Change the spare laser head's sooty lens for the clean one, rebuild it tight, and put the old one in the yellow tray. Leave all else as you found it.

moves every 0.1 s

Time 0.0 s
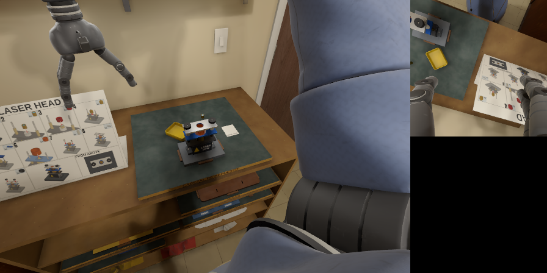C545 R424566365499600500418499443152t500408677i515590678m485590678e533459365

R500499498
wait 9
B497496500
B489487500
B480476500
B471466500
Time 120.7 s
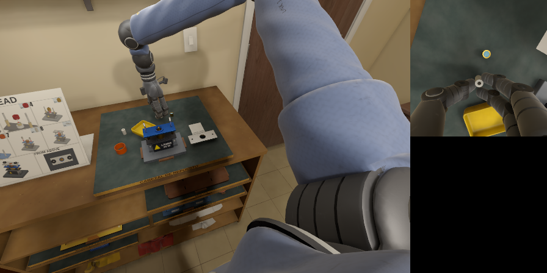C545 R446631420506600497566494425003t500484677i515514678m485506676e537501391

hold
hold
R500498499
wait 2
R501501499500501501500
R501504499
R501505499499500501500
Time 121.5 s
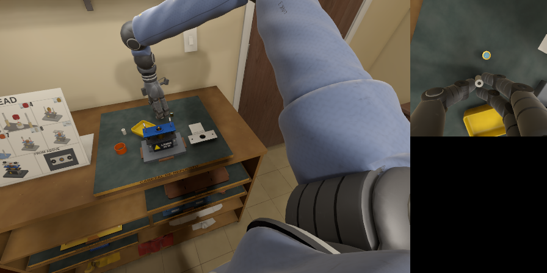C545 R446632420505600497565495424003t500484677i515514678m485506676e538502391

R500504498
R500503498
R499501498
R499500499
hold
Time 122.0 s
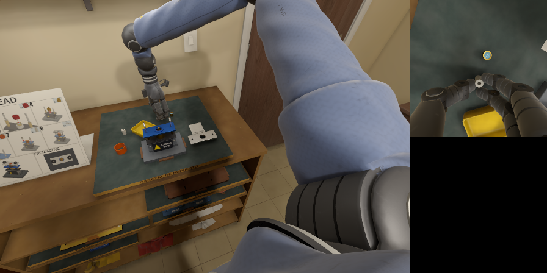C545 R446634420505600496565494424003t500485676i515514678m485506676e538504392

hold
R500499498t500503499i500496499
R500498498t500501500i500499500
Rt500499500i500501500m500501500
R500496499t500498500i500502500m500503500
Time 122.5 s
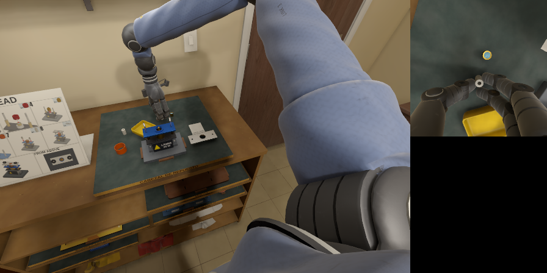C545 R446634420505600496565494424005t500484677i515515678m485506676e538504392

R500486499t500496500i500503500m500504500
R500474497t500496499i500504499m500505500
R501464492501503500500t500489500i500511500m500516501e506484494
R503458485501505500500t500482500i500519500m500524502e511479492
R506456475501507501500t500480500i500521500m500527501e517480492
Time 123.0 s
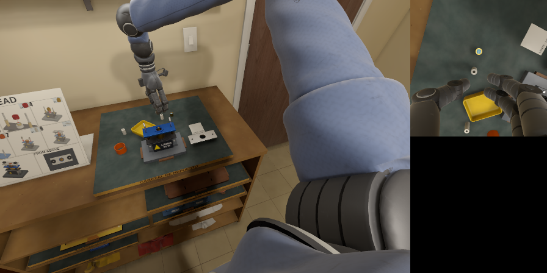C545 R447618416504600498561496421037t500468677i515530678m485526678e542496389

R508458467500508501500e521481492
R509462460500508500500m500510500
R510466456500508500500
R510472453500508500500
R511477451500509500500m500501500e519490493
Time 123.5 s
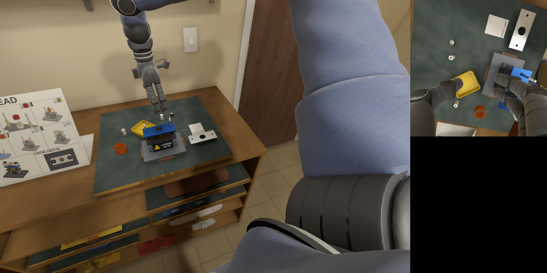C545 R452600394501600499549498413059t500458676i515541678m485540678e555487384

R511483449500509500500e517492494
R511491448500509500500e514497497
R509509455500510500500e509507503
R507525466500510501500e502515507
R504531482
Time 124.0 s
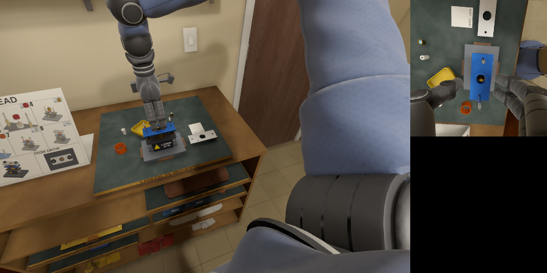C545 R457602373500600501534501406060t500458676i515541678m485540678e560486384

R501527493499502500500
R500519498
R500511498
R500505498
hold
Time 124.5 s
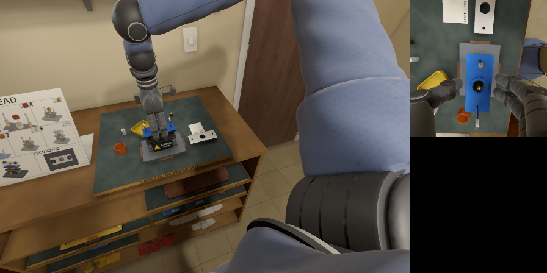C545 R457612372500600500532500405060t500458676i515541678m485540678e559491386

hold
hold
Rt500505500i500495500m500495500
hold
Rt500505500i500495500m500495500
Rt500505500i500495500m500495500
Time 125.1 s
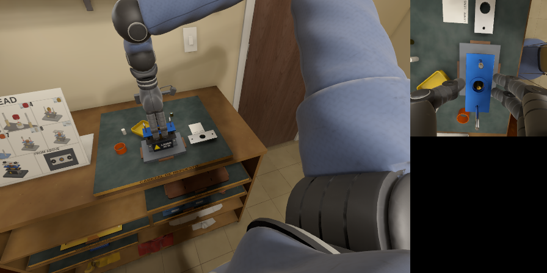C545 R457612372500600500532500405051t500463676i515537678m485536678e559491386

Rt500505500i500495500m500495500
Rt500501500i500495500m500499500
Rt500502500i500498500m500498500
Rt500507498i500496499m500495499
Rt500512497i500493498m500492498
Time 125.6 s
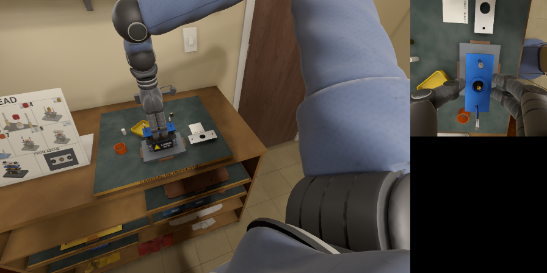C545 R457612372500600500532500405046t500465677i515534678m485534678e559491386

Rt500513497i500492498m500491498
R500494498i500491498m500490498
R500485498t500512497
R500478498
R499477498e504488494
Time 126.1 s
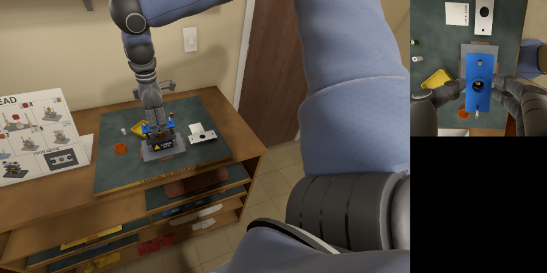C545 R457606372500600500532500405045t500466676i515533678m485533678e560489385

R499476498
R499475498
R491474498e497487493
R476474497e479472486
R461481495e461472486
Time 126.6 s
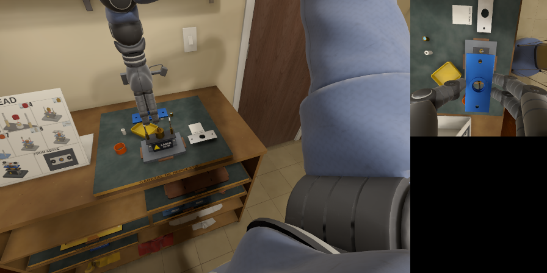C545 R450593371500600500532500405045t500466676i515533678m485533678e556479380

R450490494e452486493
R447502495e450500500
R448512496e449507502
R453523495
R459532495
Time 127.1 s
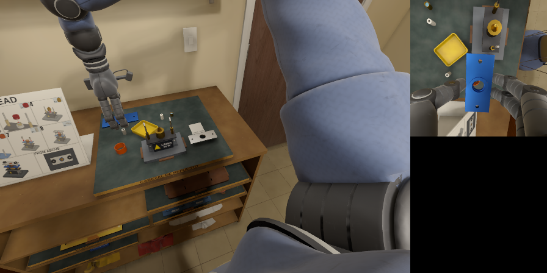C545 R426597370501600499532499405045t500466676i515533678m485533678e529477378

R467540496
R477546497e470529510
R486548497e478535513
R493543498e487537515
R497534499e493529512
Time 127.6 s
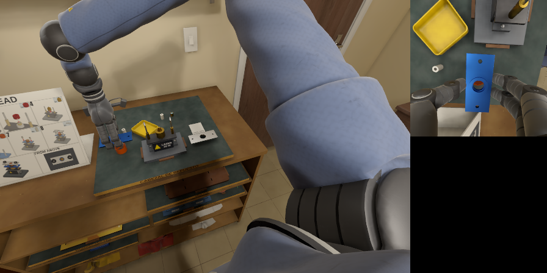C545 R414623369501600500532499405045t500466676i515533678m485533678e513493383

R500522499
R501512498
R500503498
hold
hold
hold
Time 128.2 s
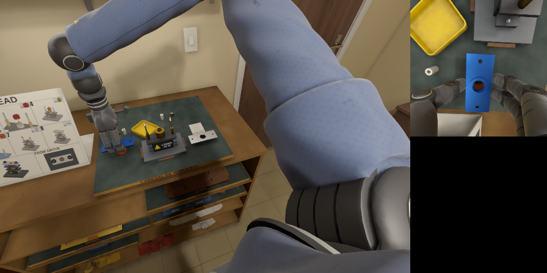C545 R414628369500600500532500405045t500466676i515533678m485533678e512497385

R500502499
R500504500
R500504500
R500503499
R500503498
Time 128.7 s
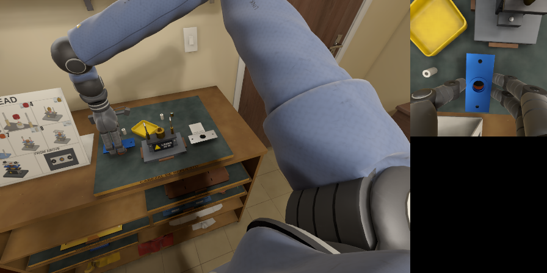C545 R414631369500600500532500405045t500466676i515533678m485533678e512499386

R500502498
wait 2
Rt500506499i500495499m500495499
R500499499t500501500i500499500m500499500
R500498499t500498500i500502500m500502500
R500496499t500497500i500503500m500503500
R500487498t500497500i500504500m500504500
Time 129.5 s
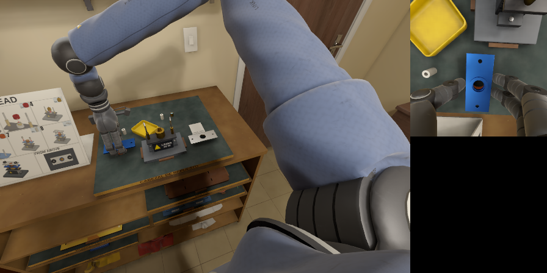C545 R415630369500600500532500405050t500463677i515536678m485536678e512499386

R502476498t500495500i500505500m500505500
R511466499500505500500e516482496
R522463501500511500500
R532461503500513500500
R539462503500512499500
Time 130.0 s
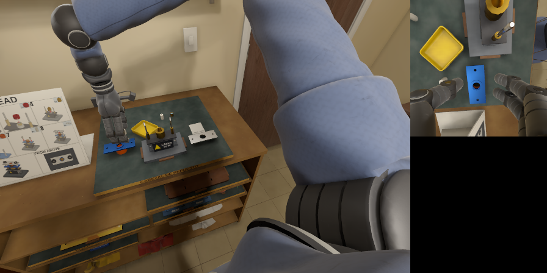C545 R425612370499600500517500402059t500459677i515540678m485540678e525490385

R542464502500512499500e546484498
R543467502500513499500e548486497
R547471503500514499500e551491497
R548478503500514499500e551497498
R545496503500515499500e545507502
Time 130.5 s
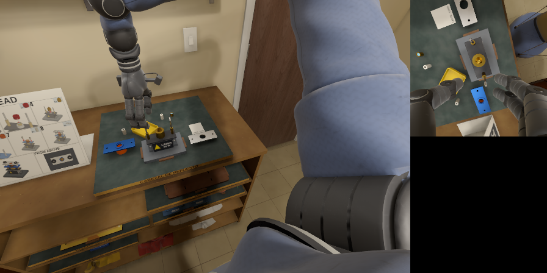C545 R447598372499600501495501400059t500459677i515540678m485540678e552483383

R536516502499515499500e533516506
R520529501500510499500e515519508
R506531500
R499525498500500499500
R499517498
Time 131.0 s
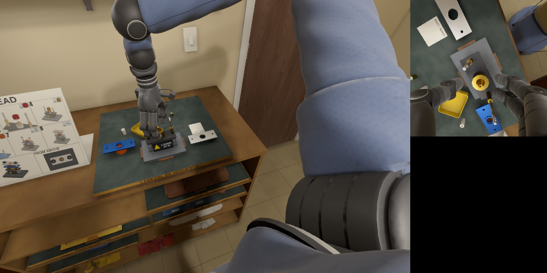C545 R457611372500600500480500402059t500459677i515540678m485540678e559491386

R501511498
R501507498
R500503499
hold
hold
R500499498
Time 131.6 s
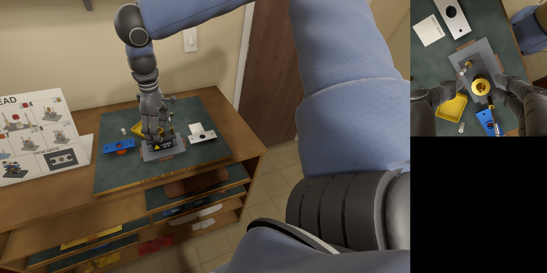C545 R457615373500600500481500402059t500459677i515540678m485540678e558494387

hold
hold
Rt500508500i500491500m500491500
Rt500512500i500488500m500488500
Rt500512500i500488500m500488500
Rt500512500i500488500m500488500
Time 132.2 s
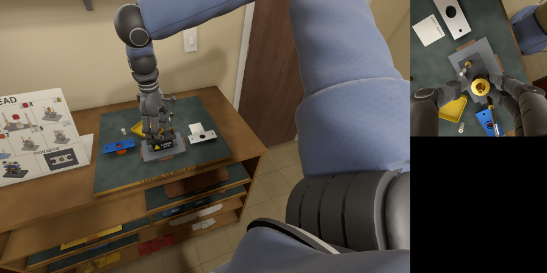C545 R457615372500600500481500402036t500470677i515528678m485528678e558494388

Rt500504499i500496499m500497499
Rt500516494i500487496m500487496
Rt500527487i500478491m500478491
Rt500536482i500471488m500470488
R499498499500491500500m500472488
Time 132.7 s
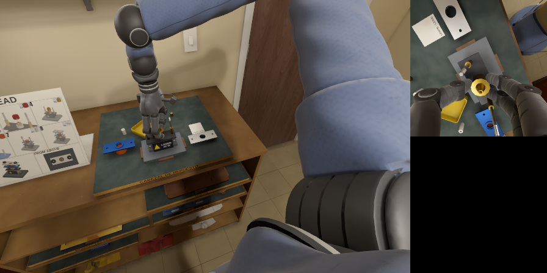C545 R457615372500600500482500402022t500478675i515523677m485523677e558494387

R499498498500474500500i500472488m500471488e499495498
R499498498500462500500
R499498498500458500500
R499498498500458500500e500496498
R499498498501458500500
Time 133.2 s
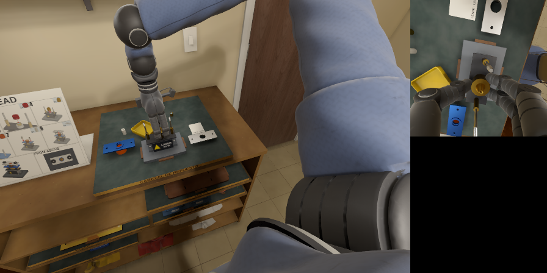C545 R457615372500600500550500414022t500478675i515522677m485523677e557491386

R499498497501458500500
R499498497500459500500e500495498
R500498498500468500500
R500498498500484500500
hold
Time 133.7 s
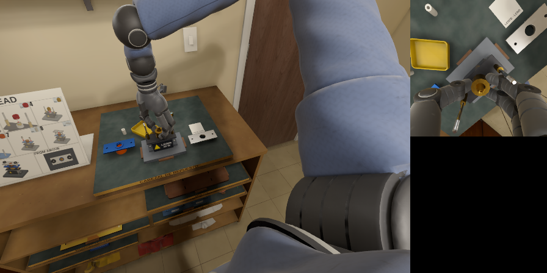C545 R457615372500600500588500452022t500478675i515522677m485523677e556488385

hold
R500498498500501500500t500526488i500479492m500478492
R500498498500502500500t500509497i500493498m500492498
Rt500499500i500501500m500501500
R500499498500505500500t500499500i500502500m500501500
R500499499500521500500i500501500
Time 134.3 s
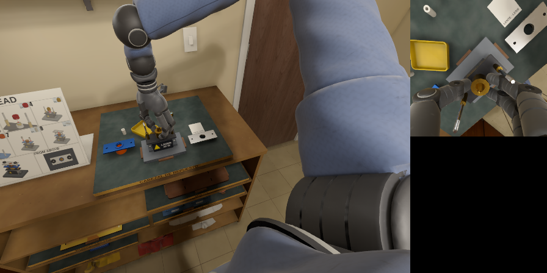C545 R457615372500600500585500448027t500475675i515524677m485525677e556489385

R501498499501539500500e504506503
R501499500501547500500
R501499499500548500500e504508504
R501499499500548500500
R501498499500548500500m500499499e504508503
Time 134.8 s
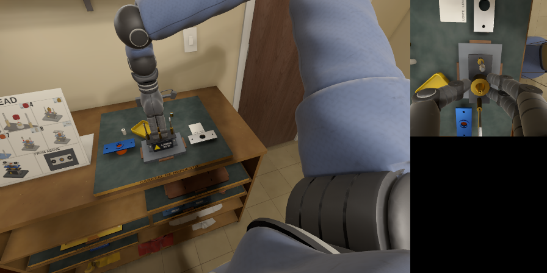C545 R457615372500600500529500404028t500475675i515525677m485525678e558492387

R501499499500547500500t500502499
R500498498501545500500
R500499498501528500500i500499499m500498499e502505502
R500499499500510500500
hold
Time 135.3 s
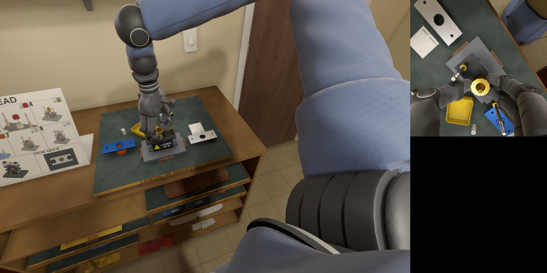C545 R457615372499600500460500408027t500475675i515525677m485526677e559494388

Rm500498500
Rt500499501i500500501m500500501
Rt500504500i500497500m500497500
R500498498500499500500t500509497i500492498m500492498
R500499498500498500500t500511496i500491497m500491497
R500499498500495500500t500512496i500490497m500490497
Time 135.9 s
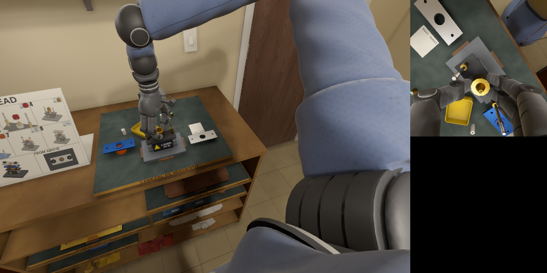C545 R457615372499600500463500407025t500477675i515524677m485524677e559495388

R500498498500479500500
R499498498500462500500t500509497i500492498m500492498e498495498
R499498498500454500500t500508498i500494499m500494499
R499498498500452500500t500510497i500493498m500493498
R499498498500451500500t500511497i500492498m500492498e498495497
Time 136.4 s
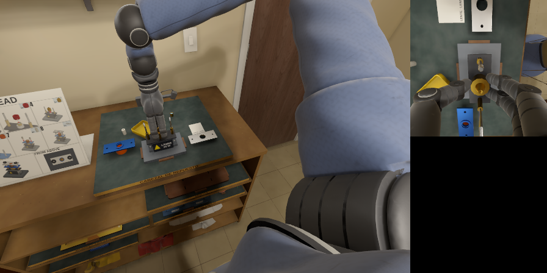C545 R457615372500600499534500406025t500476675i515523677m485524677e558493387

R499499498501451500500t500512496m500491498
R499499497501451500500t500513496i500491497m500490497e497493497
R499499497500455500500
R500499498500472500500
R500499498500490500500
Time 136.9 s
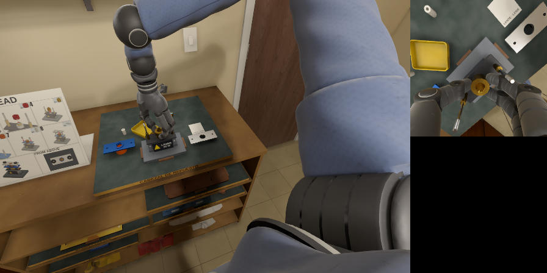C545 R457615372500600500587500451024t500476676i515523677m485523677e557489385

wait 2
Rt500507498i500495499m500495499
R500499498500501500500t500499500i500499500m500499500
R500499498500502500500t500498500i500502500m500502500
R500499499500505500500
R500499499500521500500e501503501
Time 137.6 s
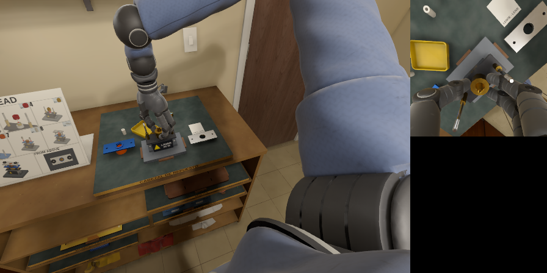C545 R457615372499600500586500449028t500474676i515524677m485525678e557489385

R500499499500538500500
R501498499500546500500
R501499500500548500500e504509504
R501499499500548500500
R501498499501548499500
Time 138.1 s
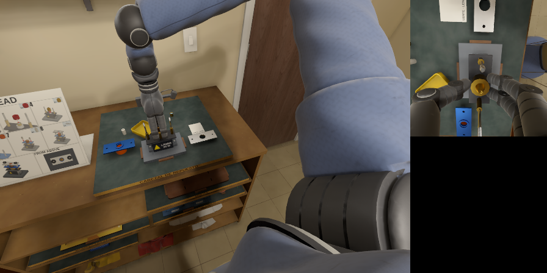C545 R457615372499600500520500402029t500474676i515525677m485526677e558492387

R501498499501548499500e502507503
R500499498500545500500
R500499498500528500500m500499500
R500499499500510500500
hold
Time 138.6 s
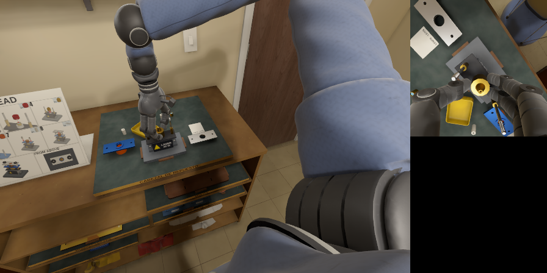C545 R458615372500600500460500408029t500474676i515525677m485526678e559495388

hold
R500499498500499500500t500503501i500497501m500496501
R500499498500498500500
Rt500500501i500496500m500501500
R500498499500495500500t500502499i500498499m500497499
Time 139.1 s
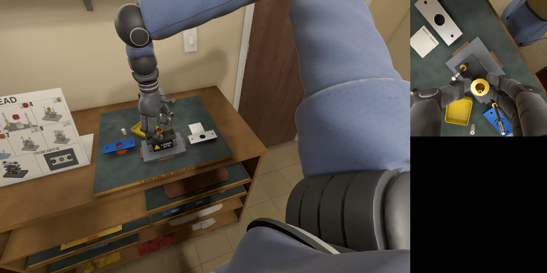C545 R458615372500600500463500407027t500475677i515524678m485525678e559495388

R499499499500479500500t500508497i500495498m500493498e500497499
R499499499500462500500t500513495i500491497m500489497
R499498498500454500500t500511496i500492497m500491497e497494497
R498498498500452500500t500511496i500491497m500490497
R498498498500452500500t500513495i500491497e499495498
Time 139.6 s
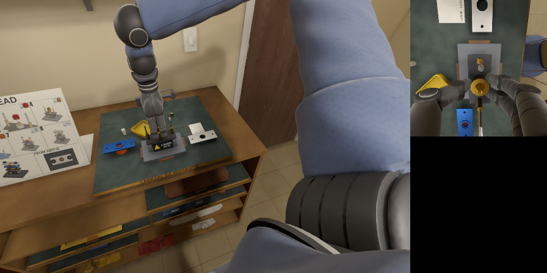C545 R457615372500600500535500406024t500476676i515523678m485523678e558492387

R499498498500451500500t500514495i500490497m500489497
R499498497500452500500e499495498
R499498497500456500500
R499498497500472500500
hold
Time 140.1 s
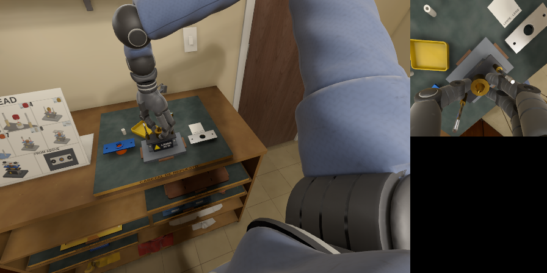C545 R457615372500600500587500451024t500477676i515523678m485523678e556489385

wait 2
Rt500507498i500495499m500495499
Rt500499500i500499500m500499500
R500498498500502501500t500498500i500501500m500501500
R500498498500506501500t500498500i500503500m500503500e503501500
R500499499500522500500t500498500
R500499499501539500500
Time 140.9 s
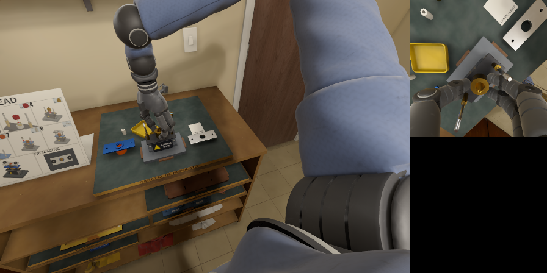C545 R457615372500600500579500439030t500473676i515525678m485526678e557489386

R501499500501547500500e503509503
R501499500500548500500
R501498499500548500500e503508503
R501499498500547500500i500501500
R500499498500548500500t500499500e503507503
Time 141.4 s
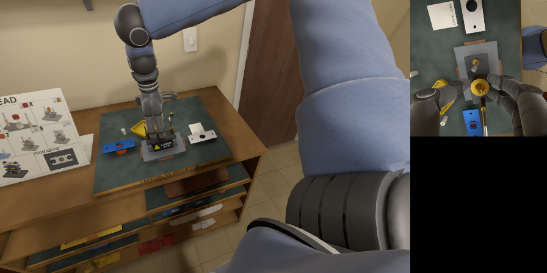C545 R457615372500600500502500400031t500473677i515526678m485526678e558493387

R501499498500545500500
R501498499500527500500
R500499499500510500500
hold
hold
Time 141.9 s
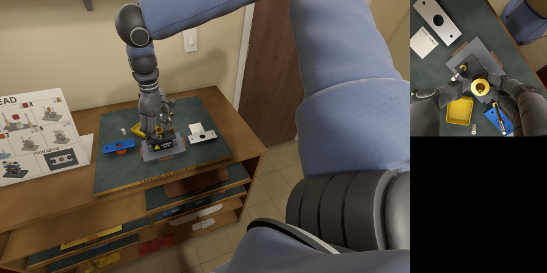C545 R457615372499600500460500408032t500472677i515527678m485526678e559495388

R500498498500499500500t500504500i500496500m500495500
R500498498500498500500t500505500i500495500m500494500
R500499499500498500500t500505500i500495500m500494500
R500499499500495499500t500501500i500499500m500498499
R500499499500479499500t500505498i500496499m500494498e499497499
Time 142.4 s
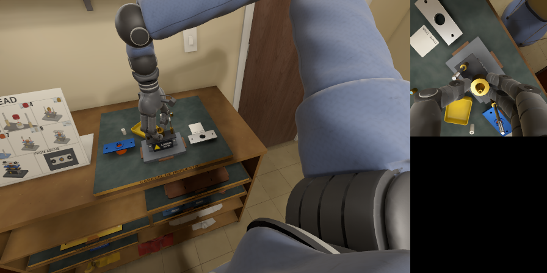C545 R458615372499600500463499407026t500475677i515524678m485524679e559495388

R499499499500462500500t500511496i500491497m500490496
R499499499500454500500t500514495i500488496m500487496e499495498
R498498498500452500500i500489496m500487496
R498498498500451500500t500514495m500487496e498494498
R498498498500451501500
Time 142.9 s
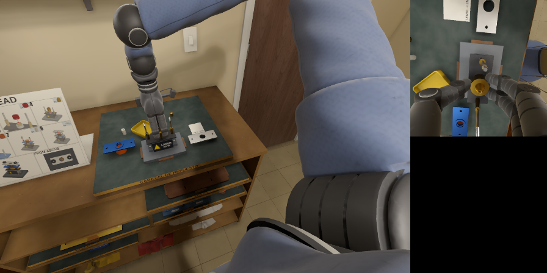C545 R457615372500600500544499410024t500476676i515522678m485523678e557491386

R499498497500452501500e500494497
R499498497500455500500
R499498498501472500500
R499498498500490500500
hold
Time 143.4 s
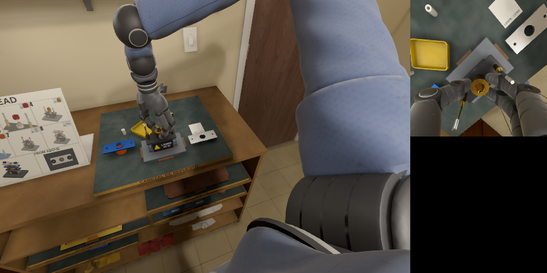C545 R457615372500600500588500452024t500476676i515522678m485523678e556488385

Rt500513495i500491497m500489496
Rt500510497i500493498m500491497
R499498498501501500500t500503499i500497499m500497499
R499498498501502500500t500499500i500501500m500501500
R500498498500502500500t500498500i500502500m500502500
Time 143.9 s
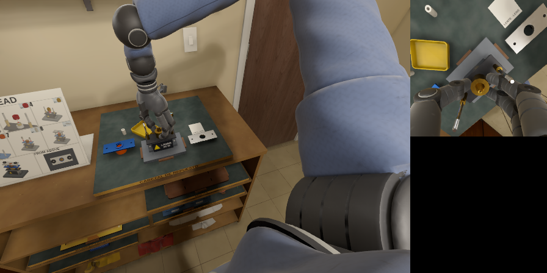C545 R457615372500600500587500451026t500475676i515524678m485524678e556488385

R500498498500505500500t500497500i500503500m500503500
R500499499500521500500
R500499499500538500500e503507503
R501499500500546500500m500501500
R501498499500548500500e503508503
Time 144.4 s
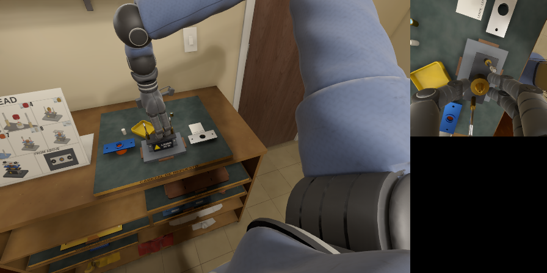C545 R457615372500600500546500411032t500472676i515526678m485527679e557491386

R501499499500548500500
R501499499501548500500
R501499499501548500500t500499500e503508503
R500498498500544500500
R500499498500527500500
